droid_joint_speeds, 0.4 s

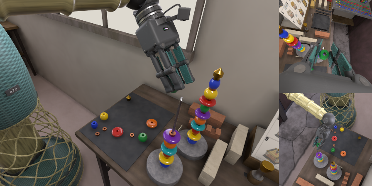R joints 124 17 73 84 82 88 -90, 886 -5 405, 58 -30 -76, -45 -89 1, 30. Torso joints 557. Camera 895 -329 605, -24 75 -61, 94 33 3

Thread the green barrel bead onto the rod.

[-0.03, 0.00, -0.02, -0.11, -0.02, -0.05, -0.10, 0.78, 0.000]
